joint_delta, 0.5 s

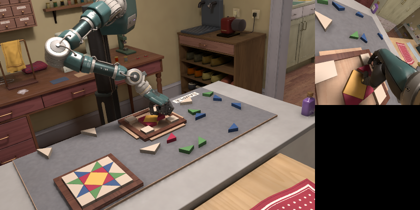R joints -51 60 11 120 27 -33 35, 319 -351 49, 0 1 -100, 100 3 0, 15, tips 17 25 107, 17 67 108, 6 44 69, -10 41 62, -22 39 56. Torso joints 896. Base. Camera 631 -1502 664, -25 87 -42, 97 23 -9

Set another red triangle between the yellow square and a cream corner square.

R514498481485497512495497t500502499i501497499m500500500r500500500l500500501 B500500500
